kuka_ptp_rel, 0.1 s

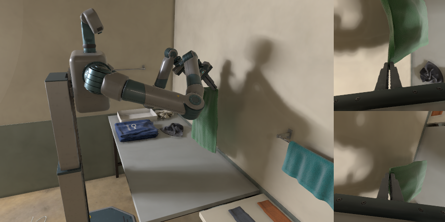R joints 71 24 -52 106 -143 100 -37, 757 -107 559, 71 6 -70, -70 -5 -71, 6. L joints 50 -14 -6 110 -19 -116 -88, 737 135 558, 70 7 -71, -71 -5 -71, 6. Torso joints 942. Base. Camera 23 -1231 900, 33 87 -36, 94 -35 2

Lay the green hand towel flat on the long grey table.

R: PTP_REL {A1 0.79, A2 0.18, A3 -0.88, A4 -0.36, A5 0.77, A6 0.37, A7 0.87}
R: GRIP(6.8)
L: PTP_REL {A1 0.36, A2 -0.43, A3 0.78, A4 -0.71, A5 0.12, A6 0.03, A7 -0.92}
L: GRIP(7.3)
